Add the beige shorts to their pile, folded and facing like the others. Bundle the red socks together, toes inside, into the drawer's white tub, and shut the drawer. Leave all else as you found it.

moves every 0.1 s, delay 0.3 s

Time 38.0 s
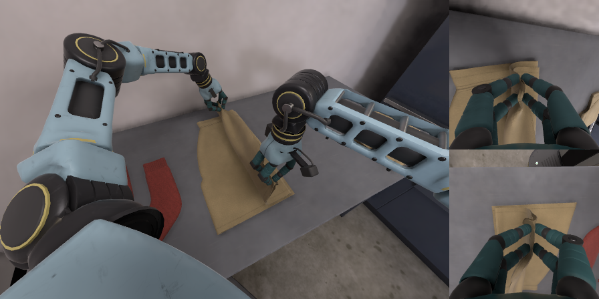C549 R532598307500600500409500458001t518504629i519521629m481519629r481503628e585549253 L497615406538589525581455536000t519503632i519486630m481484629r481502631e439542329 E537549

R500499499
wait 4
R497504496502500498500 L498501498501500498500
R493508495504500496500 L496503497502500496500
R489512493505500494500 L494504496503500495500
R487514492506500493500 L493504496503500494500e489504498
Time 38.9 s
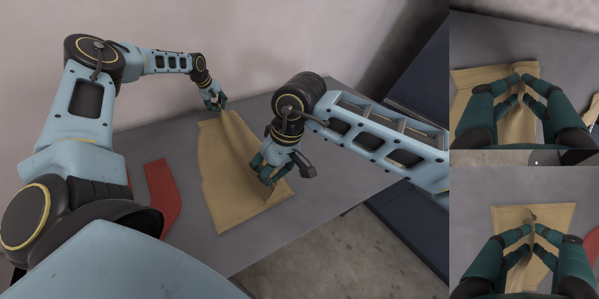C549 R532598308500600500409500458001t518504629i519521629m481519629r481503628e585549253 L496615406538589525581455536000t519503632i519486630m481484629r481502631e439542329 E537549

R486516492507500492500 L493506496503501494500e490503497
R486517491507500492500 L493507496503501493500
R485518491508500492500 L492508496504500493500i500539473
R484518491508500491500 L492508496504500492500
R484519490508500491500 L491508495504500492500
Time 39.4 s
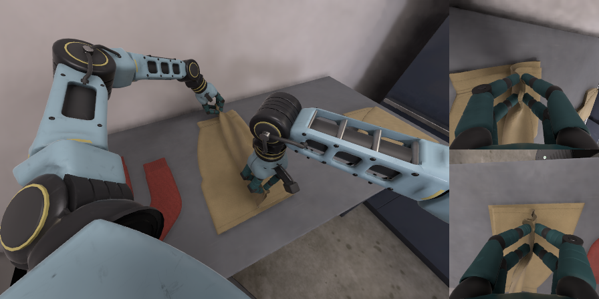C549 R526606305512599510410515459001t518504629i519521629m481519629r481503628e582549254 L494618406546584529577446534000t519503632i519486630m481485629r481503631e433544327 E537549

R484519490508500491500 L491507495503500492500
R484519491508500491500 L492506496503500493500
R485518491508500492500 L492507496503500493500
R486517491507500492500 L493506496504501493500
R487516492507500493500 L493506496504500493500
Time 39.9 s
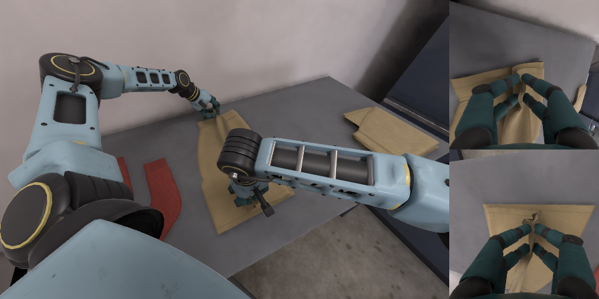C549 R519614302525594522413532461001t518504629i519521629m481519629r481503628e574549258 L490622404556576533570436531000t519503632i519487630m481485629r481503631e426549324 E537549

R488514492506500493500 L494505496503500494500
R489512493506499494500 L495504497502500495500
L496502497
R497503497 L498500498
hold
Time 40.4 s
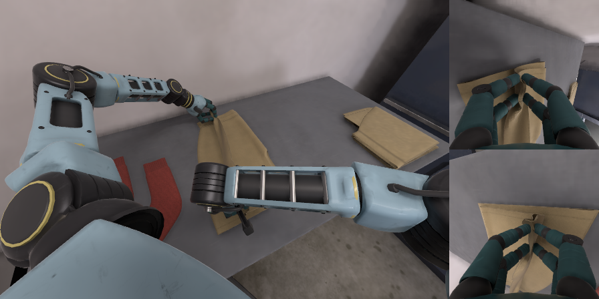C549 R514621299535589530417544465000t518504629i519521629m481519629r481503628e566551260 L488625404562569536564428527000t519503632i519487630m481485629r481503631e423551323 E537549

L501499498501500500500
hold
hold
L500498499
hold
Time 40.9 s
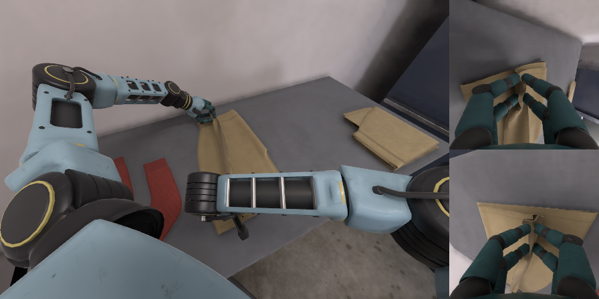C549 R513622299536587532419547465000t518504629i519521629m481519629r481503628e563551261 L487625403564568536563427526000t519503632i519487630m481485629r481503631e422551323 E537549

R500500498
R498502497499500501500 L498499498499500500500
R495504496498500503500 L496501497498500501500
R493506495498500505500 L494502496497500502500
R491507494497500507500 L493503496497500503500
R491507493497499507500 L493503496497500504500
R490507493496499508500 L493503495497501504500
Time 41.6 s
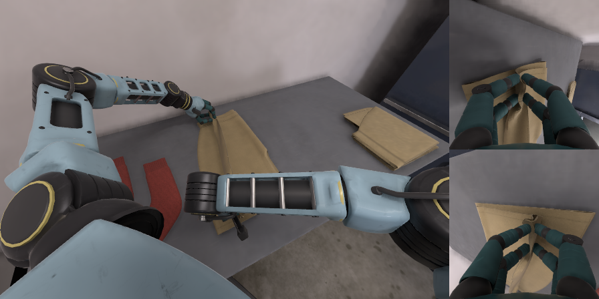C549 R512623298535588531418545465000t518504629i519521629m481519629r481503628e563552261 L487626403563569536563427527000t519503632i519487630m481485629r481503631e422551323 E537549

R490508493496499508500 L492503495496501504500
R490508493496500508500 L492503495496501504500
R490508493497499508500 L492504496496500504500
R491508494497499507500 L493504496497500503500
R492507494497499507500 L494503496497500503500
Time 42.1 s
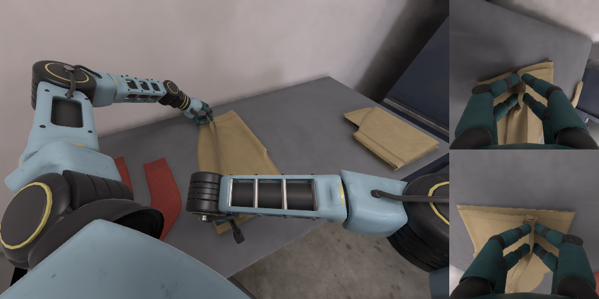C549 R508627296525593527414534462000t518504629i519521629m481519629r481503628e565555260 L484628402560574531567432530000t519503632i519487630m481485629r481503631e423550323 E537549

R493506494497500506500 L495502496
R495503496 L497500497498500502500
L498499498
R499500498
L500499499
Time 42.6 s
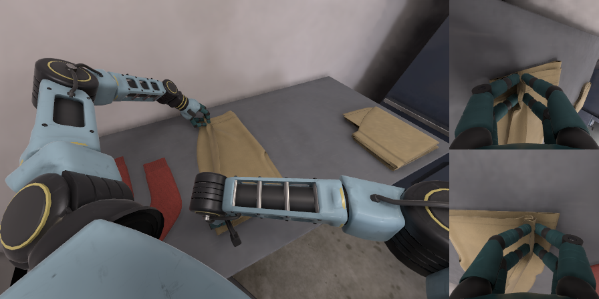C549 R504630294515596522411523460000t518504629i519521629m481519629r481503628e566559260 L480630400557578527571437533000t519503632i519487630m481485629r481503631e423549323 E537549

hold
hold
R500500498498499502500t501521484i500463480m500465480 L500498499499500503500i500538474m500535478r500463468e509493504
R500500498496499503500t501510491i500471487m500473487r500519485 L500498499498500506500t500482487i500529484m500527486r500474480e512492506
R500500498495500504500t500488500i500489497m500491497r500493499 L500497499497500508500t500505497i500507497m500507498r500500495
R500500498495500504500t500474502i500504501m500505501r500473503 L500497499497500509500t500521499i500490501m500491502r500520500
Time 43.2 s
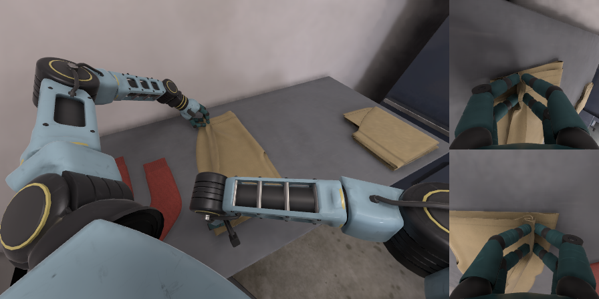C549 R503631294513597521411521460000t518504629i519521629m481519629r481503628e566559260 L480630400556579526571438534000t519503632i519487630m481485629r481503631e424549323 E537549

R500500498495500503500t500472503i500509502m500508502r500471503 L500497499496500509500t500522500i500485502m500488502r500523500
R500499499494500503500t501475502i500512503m500511503r500474503 L500497498496500509500t500519500i500484502m500486502r500523500
R500499499494500503500t500491501i500506502m500506502r500489501 L500498498496500509500t500507500i500492501m500493501r500511500
R500499499494500504500t500499500i500502500r500497500 L500497498496500509500t500501500m500498500r500503500e514496505
R500499499495500504500t500503500r500501500 L500498498496500509500
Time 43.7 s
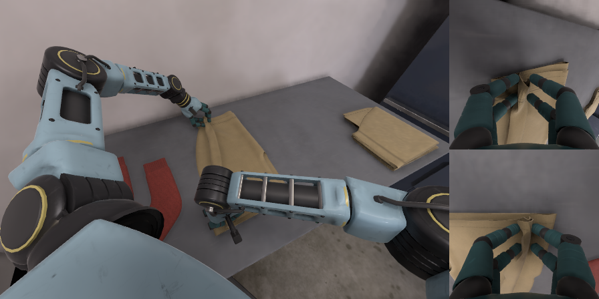C549 R502631294508599514410514459023t518481630i519521630m481521630r481484630e568561260 L480630400547585522577448536022t518520631i519481630m481480630r481517631e429545326 E537549

R499499499495500504500 L500498498496500509500t500499500r500498500
R499500499495500504500 L500498498496500509500
R499500498494500503500 L499497498497500508500
R495500496496500503500 L495497497497500507500
R489499494497500503500 L489498494498500506500
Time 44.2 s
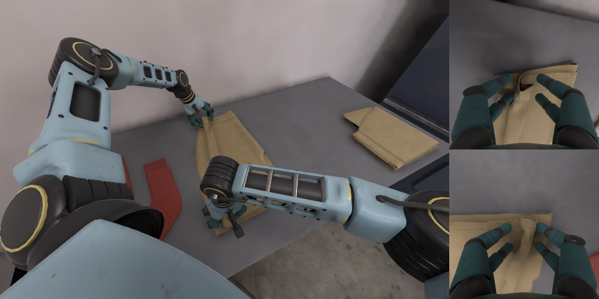C549 R502631293503600505409505458037t519473631i519526631m481527632r481473631e569563259 L479630400535592516584461539037t518527631i519474631m481474631r481527631e435543328 E537549

R485499492499500503500 L484498492498500505500
R483499491499500503500 L482499491497500505500
R484499491499500504500 L483498491497500506500
R486499492498500504500 L485498491497500507500
R491498494498500504500 L488497491498500506500
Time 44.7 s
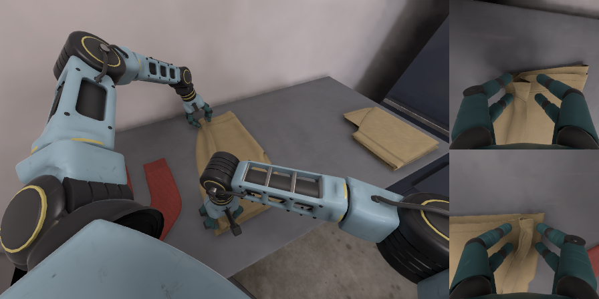C549 R499631292498600499409498458037t519473631i519526631m481527632r481474631e568565259 L476630399525596512587472540037t518527631i519474631m481474631r481526631e438540328 E537549

R495497496498500504500 L491497490499500506500
R498494497498500504500 L494493490501500504500
R499490498499500504500 L496489490502500503500
R500484498499500504500 L497485490503500502500
R500480499499500503500 L497482490503499502500
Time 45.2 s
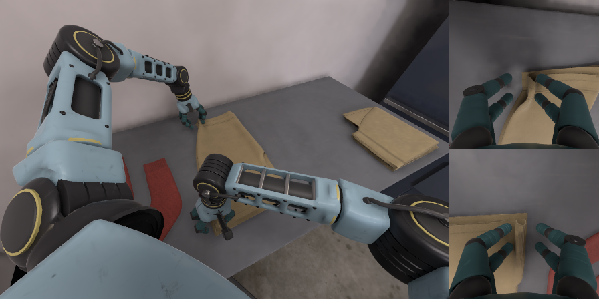C549 R493631289493600497410492458037t519473631i519526631m481527632r481474631e566566259 L469629395517598509589481541037t518527631i519474631m481474631r481526631e437538327 E537549

R501478499498500503500 L498479490
R501477499499500503500 L499478491502500501500
R500478499499500503500 L499479492502500501500e498484491
R500480499499500502500 L500481493502500501500e500485492
R500486498 L500486495e501491495
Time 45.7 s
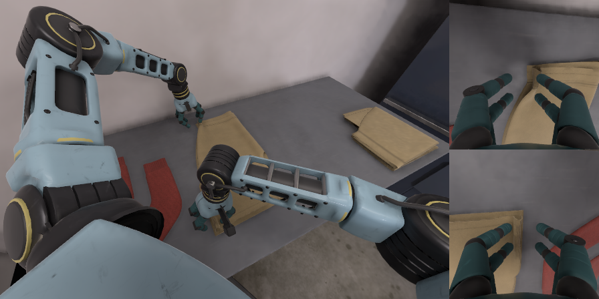C549 R493624289487599494410486458037t519473631i519526631m481527632r481474631e569565259 L468623392514598513589482541037t518527631i519474631m481474631r481526631e433531323 E537549

L500493497500500501500e500497498
hold
L500499499
hold
R501499499
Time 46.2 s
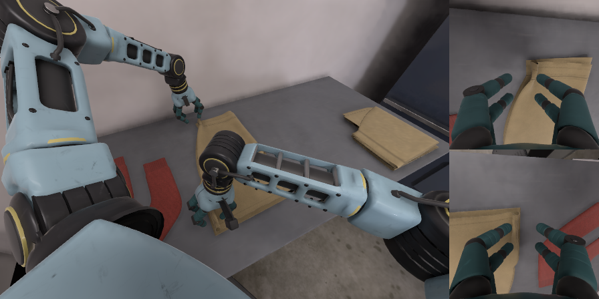C549 R493616289485599493411483458037t519474631i519526631m481527632r481474631e570562259 L467616390513598515590482541037t518527631i519474631m481474631r481526631e432525320 E537549

Le490511501
L501499498e479522500
Le473531500
Le474536500
Le478535499
